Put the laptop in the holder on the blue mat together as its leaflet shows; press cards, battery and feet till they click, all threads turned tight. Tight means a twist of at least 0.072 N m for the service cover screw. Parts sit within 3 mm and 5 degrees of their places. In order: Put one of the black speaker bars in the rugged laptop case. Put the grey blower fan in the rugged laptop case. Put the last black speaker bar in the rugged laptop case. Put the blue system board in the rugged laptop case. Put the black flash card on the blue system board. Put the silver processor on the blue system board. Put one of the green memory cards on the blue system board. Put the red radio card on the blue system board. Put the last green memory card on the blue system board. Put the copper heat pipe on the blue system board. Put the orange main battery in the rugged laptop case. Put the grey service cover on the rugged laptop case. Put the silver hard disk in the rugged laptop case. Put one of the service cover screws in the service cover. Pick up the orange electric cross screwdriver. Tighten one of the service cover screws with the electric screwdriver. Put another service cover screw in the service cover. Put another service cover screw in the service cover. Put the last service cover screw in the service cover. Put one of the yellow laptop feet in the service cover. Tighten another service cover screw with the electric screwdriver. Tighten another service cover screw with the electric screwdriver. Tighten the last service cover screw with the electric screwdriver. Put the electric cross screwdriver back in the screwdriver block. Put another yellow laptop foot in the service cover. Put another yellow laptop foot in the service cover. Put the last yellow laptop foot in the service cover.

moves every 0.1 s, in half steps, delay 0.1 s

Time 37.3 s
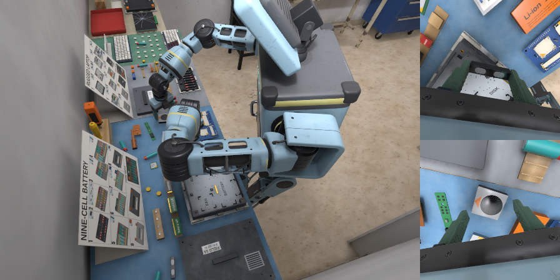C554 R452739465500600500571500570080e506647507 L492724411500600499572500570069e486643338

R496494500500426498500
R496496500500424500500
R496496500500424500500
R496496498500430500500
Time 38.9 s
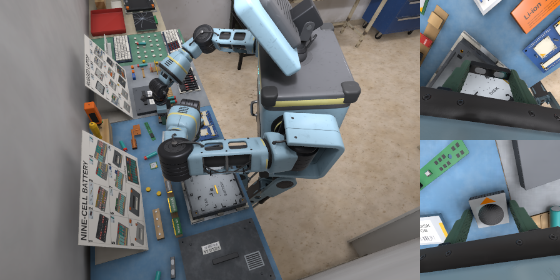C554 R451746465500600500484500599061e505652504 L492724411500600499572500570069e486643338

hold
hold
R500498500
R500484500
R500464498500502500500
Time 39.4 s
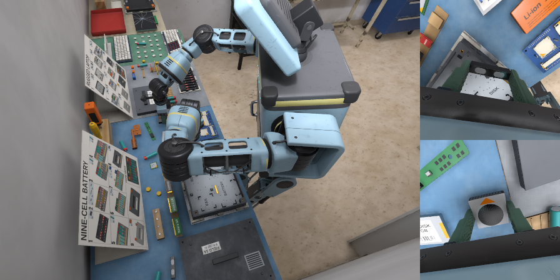C554 R451745465500600500484500599057e505652504 L492724411500600499572500570069e486643338

R498432482500516500500
R496410462500532500500
R492426440500548500500
R491458425500560500500
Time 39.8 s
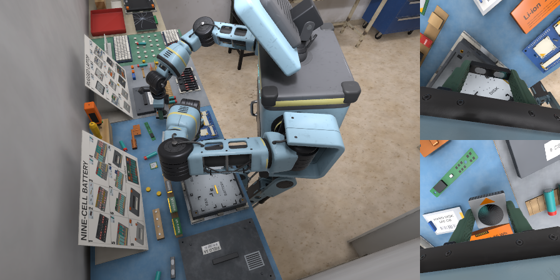C554 R451730459500600500501500600057e505644505 L492724411500600499572500570069e486643338

R491480423500564500500
R492488430500558500500
R493496450500542500500e486496459
R497502470500524502500
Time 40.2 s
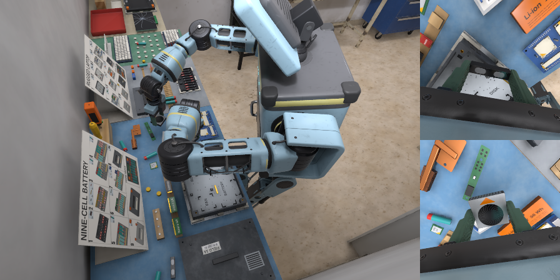C554 R449725443501600500544500590057e500642495 L492724411500600499572500570069e486643338

R499502486498512502500
hold
R500500500
hold
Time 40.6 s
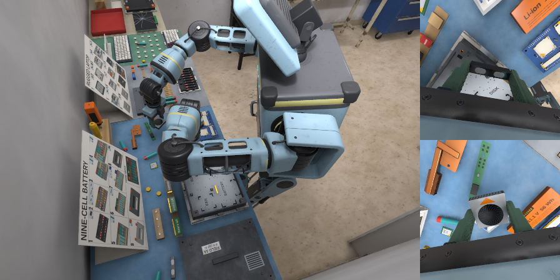C554 R449726441500600499551501586057e499642492 L492724411500600499572500570069e485643338

hold
B499499505
B497497513
B495495522
B494494530
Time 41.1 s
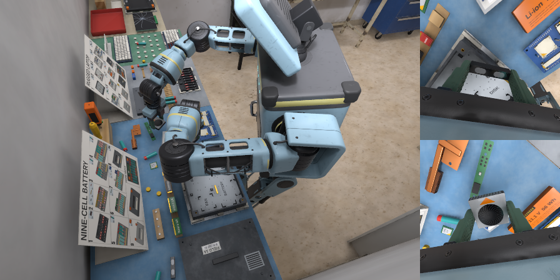C554 R449726439500600499549501587057e498642491 L492724410501600499570500571069e487643337

B492492539
B491490547
B489488554
B488487560
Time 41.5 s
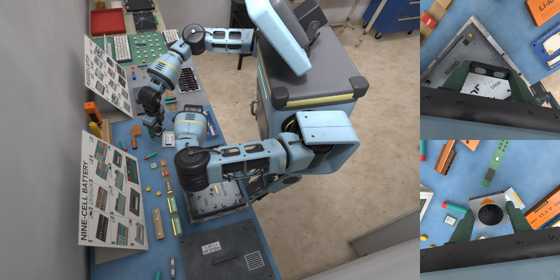C554 R449726427500600499539501592057e493642484 L496724403501600499562500579069e499643330

B487486565
B486485570
B486484574
B485483578
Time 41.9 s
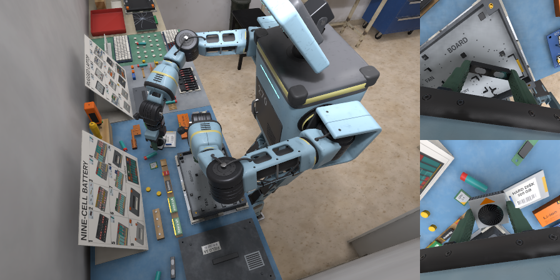C554 R454726407500600499520501598057e485642471 L504724393501600499545500589069e522643322

B485482579
B484482580
B484483580
B485483579
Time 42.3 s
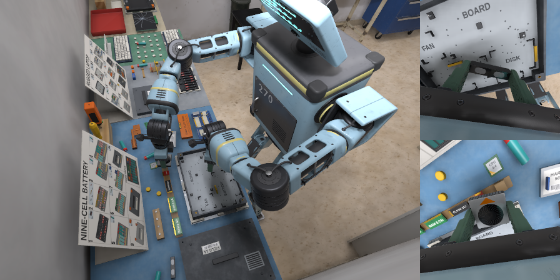C554 R465726384500600500496501600057e479642454 L517724383501600500522500598069e551643318

B486483577
B486484574
B486485570
B487486565
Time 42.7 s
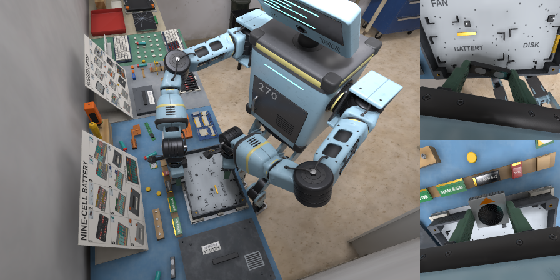C554 R480726365500600500472501596057e478642437 L531724376501600500498500600069e580643321

B488487558
B490489552
B491491544
B493492537
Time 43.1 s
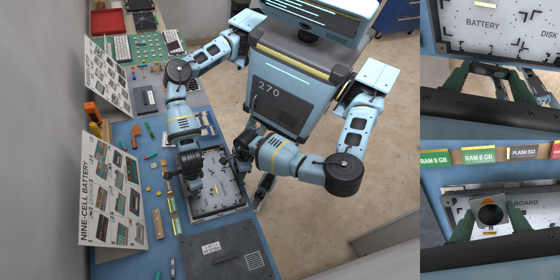C554 R495726353500600500455501589057e480642423 L543724373501600500480500598069e601643329

B494494529
B496496520
B498498510
hold
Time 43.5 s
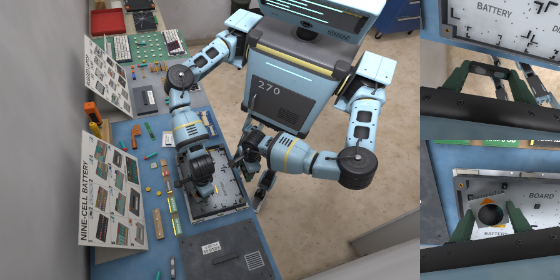C554 R503726348500600500447501585057e481642416 L549724373501600500471500596069e611643333

hold
hold
hold
L473510472
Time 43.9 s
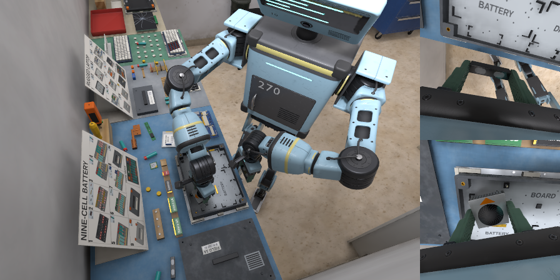C554 R503726348501600500447501585057e481642416 L549724372501600500471500596069e611643334

L448522448501502502500
L451530453
L469530470499500503500
L486522485
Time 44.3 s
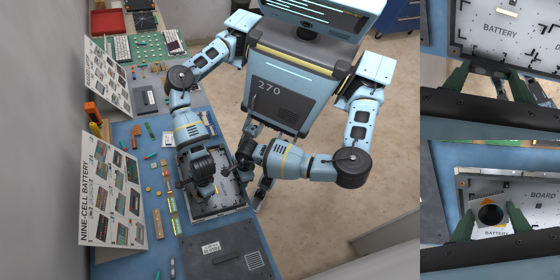C554 R503726348501600500447501585057e481642416 L541728365501600501472499596069e608646335

L495512496
L499506498
hold
hold
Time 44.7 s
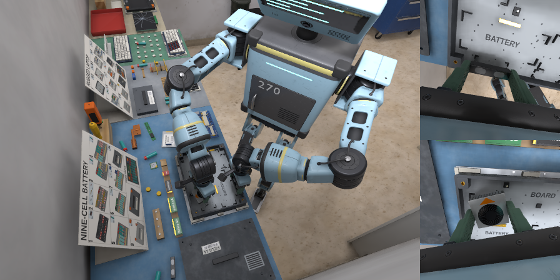C554 R503726348501600500447501585057e481642416 L540732363500600500471500596069e608648336

hold
L502510506500502500500
L505522511498504501500
L505528508
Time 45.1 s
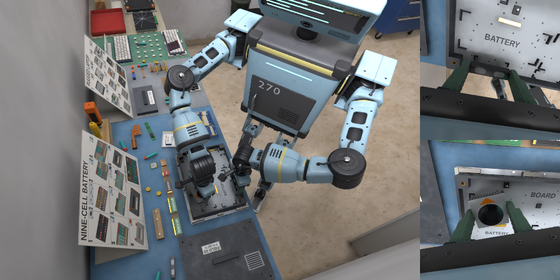C554 R503726348501600500447501585057e481642416 L540733364500600500472500596069e607649336

L502526503e498508504
L500518500
L500510500
L502510499
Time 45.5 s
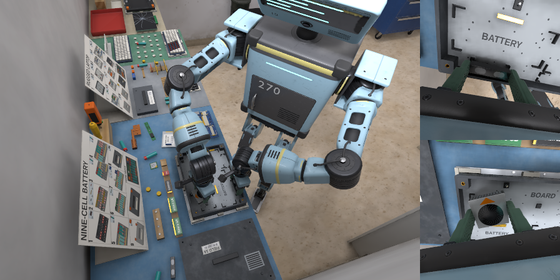C554 R503726348501600500447501585057e481642416 L540738364499600499473500596069e607651337

L500510500
L500510500
L500510500
hold
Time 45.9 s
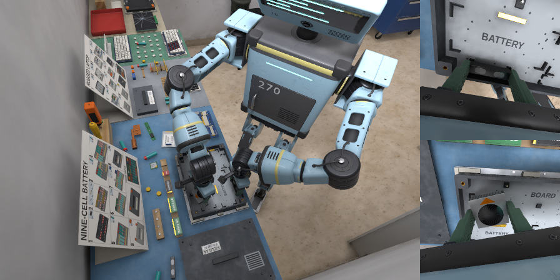C554 R503726348501600500447501585057e482642416 L540740364499600500473500596069e607653338

hold
L499500498501500502510
L499500498501500502507
hold
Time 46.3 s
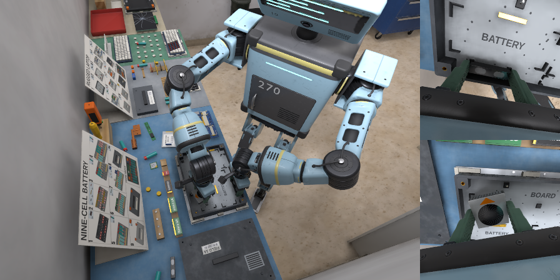C554 R503726348501600500447501585057e482642416 L540741364499600500473500596077e607653338

L500500500
R502502499500504500500 L500494500
R516516492500524500500 L501468502
R531530485498542501500 L506440494500498500500
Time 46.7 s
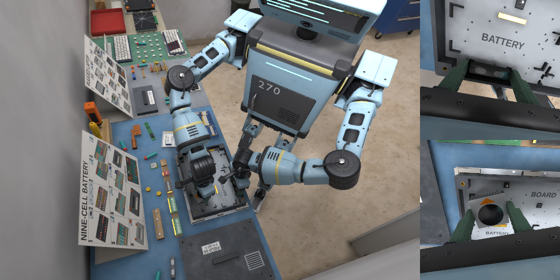C554 R504726348501600500450501587057e482642416 L540739364499600500473500596076e607653337

R527526487498536501500 L531442463500492500500e540458474
R516514492498522501500 L557460430502486499500e570464465
R507506496500512500500 L573476413502482499500e587474466
L577486408500482500500e592482472
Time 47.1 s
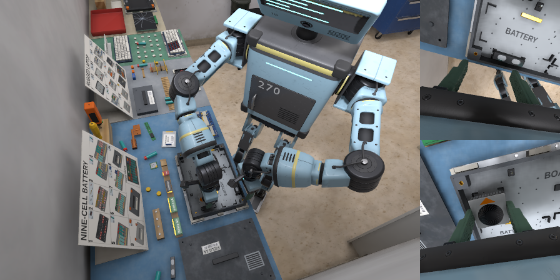C554 R509731345500600499471501596057e486645413 L549729354499600500466500594076e616645332

R500500500 L577490408500482500500e591486480
L576492411500482500500e586490486
L569494415500484500500e576492492
R500498500 L560496426500486500500e562494496
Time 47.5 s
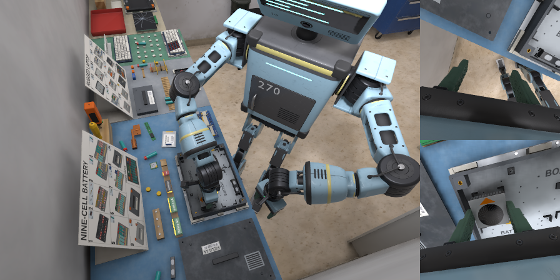C554 R509732345500600499472501596057e486646412 L566726334499600500453500588076e636642327

L540500451500490500500e538496500
L522504474499494498500
hold
L502502499
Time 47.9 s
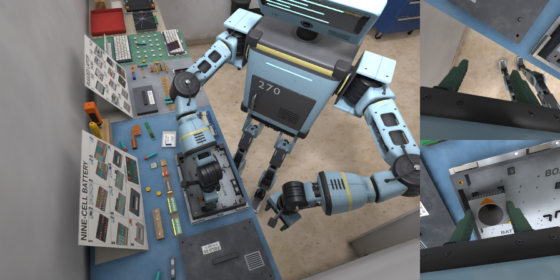C554 R509731345500600499472501596057e486645412 L573726324499600499448500585076e646641327

hold
hold
R504516500502500499500
R508534502
R506530501502502499500
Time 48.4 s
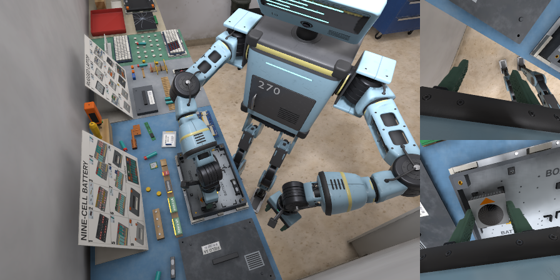C554 R509733345500600500472500596057e487646412 L574726324499600499447500585076e646641327

R500514500
R500508500
R501510502
R500510500
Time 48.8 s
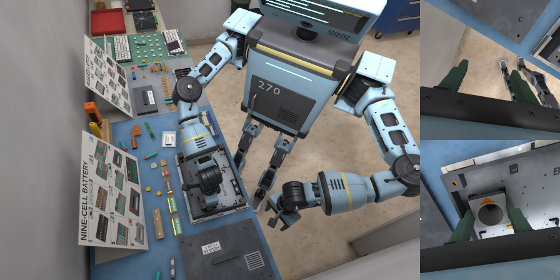C554 R510737346501600501473500596057e488650412 L573727324499600499448500585076e646641327

R500508500
R500504500
hold
hold
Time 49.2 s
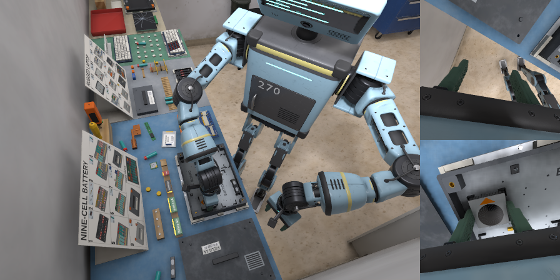C554 R510739346501600501473500596057e489651412 L573727324499600499448500585076e646641327

R500500500500500500510
R500500500500500500508
hold
hold
R500486500
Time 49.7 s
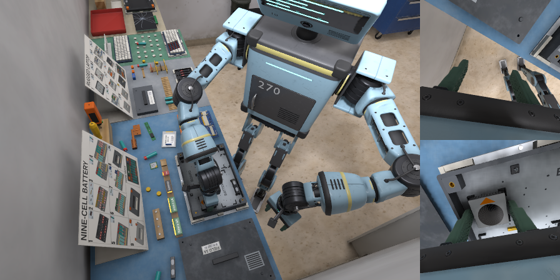C554 R510739346501600501473500596065e489651412 L573727324499600499448500585076e646641327

R500460500
R496450524500494500500
R487460570500484500500
R481474604502476499500 L500500500
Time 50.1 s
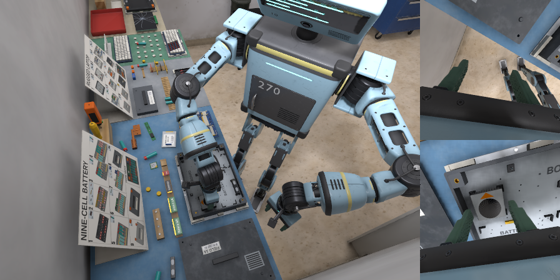C554 R510732348501600500471500596065e485646413 L573727324499600499448500585076e646641327

R481482619502474499500
R481490623502472499500e435466580
R481494623502470499500
R481494623502470499500
